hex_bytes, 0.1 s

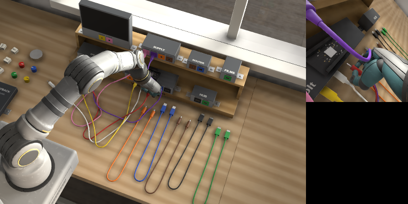R 36 1344 945, -21 96 18, 90 26 -36, 0, tips 13 30 90, 16 47 92, 5 38 53. Base. Camera 2160, 3 83 56, 100 -4 0

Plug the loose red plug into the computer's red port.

823809803800800800FFF800800800800800800800800800800800800
